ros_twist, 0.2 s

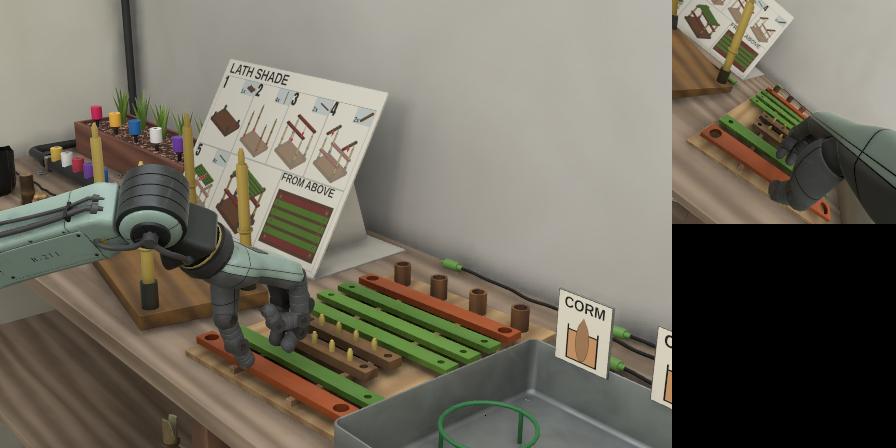R 455 -203 66, 12 1 -99, 99 10 12, 35, tips 20 29 148, 31 83 150, 8 83 150, -13 48 80. Base. Camera -102 -1101 585, 56 76 -33, 80 -60 -1

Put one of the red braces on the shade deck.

twist: {linear: {x: 0.002, y: 0.001, z: -0.013}, angular: {x: 0.00, y: 0.00, z: 0.00}}
gripper: {position: 0.035}
thumb: {thumb_x: 0.000, thumb_y: 0.000, thumb_z: 0.000}
index: {index_x: 0.000, index_y: 0.000, index_z: 0.000}
middle: {middle_x: 0.000, middle_y: 0.000, middle_z: 0.000}
ring: {ring_x: 0.000, ring_y: 0.000, ring_z: 0.000}
cmd_vel: {linear: {x: 0.000, y: 0.000}, angular: {z: 0.00}}
